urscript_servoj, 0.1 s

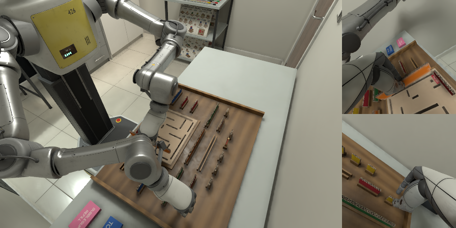R joints 50 43 -49 83 39 -64 47, 792 -274 76, 0 1 -100, 100 0 0, 6, tips 16 34 134, 17 66 135, 6 47 81, -11 44 71. L joints 71 21 -68 92 79 -60 -7, 586 -147 104, -5 5 -100, -5 100 5, 0, tips 17 -42 134, 18 -59 135, 7 -49 68, -11 -47 61. Torso joints 724. Base. Camera 865 -427 698, -35 55 -76, 86 50 -3
servoj([0.8787, 0.7582, -0.8636, 1.4443, 0.6805, -1.1108, 0.8208]) # right
rq_move(239) # right
set_thumb([0.016, 0.034, 0.134]) # right
set_index([0.017, 0.066, 0.135]) # right
set_middle([0.006, 0.047, 0.081]) # right
set_ring([-0.011, 0.044, 0.071]) # right
servoj([1.2330, 0.3638, -1.1848, 1.5974, 1.3819, -1.0406, -0.1219]) # left
rq_move(255) # left
set_thumb([0.017, -0.042, 0.134]) # left
set_index([0.018, -0.059, 0.135]) # left
set_middle([0.007, -0.049, 0.068]) # left
set_ring([-0.011, -0.047, 0.061]) # left
set_torso([0.724])
set_base([0.000, 0.000, 0.0000])

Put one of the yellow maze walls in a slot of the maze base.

servoj([0.8742, 0.7554, -0.8653, 1.4445, 0.6696, -1.1062, 0.8251]) # right
rq_move(240) # right
set_thumb([0.016, 0.035, 0.134]) # right
set_index([0.017, 0.067, 0.135]) # right
servoj([1.2340, 0.3429, -1.1867, 1.5767, 1.4010, -1.0420, -0.1597]) # left
set_thumb([0.018, -0.053, 0.130]) # left
set_index([0.020, -0.049, 0.132]) # left
set_base([0.000, 0.000, 0.0001])
